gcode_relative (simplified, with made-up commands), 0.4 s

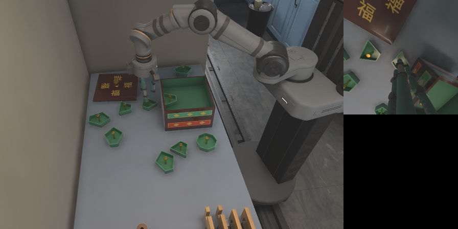R 625 -200 67, 0 1 -100, -52 -85 0, 28. Base. Camera 792 654 856, -22 -65 -73, -95 31 0

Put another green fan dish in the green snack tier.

G91 G1 X0.1 Y0.1 Z-0.6
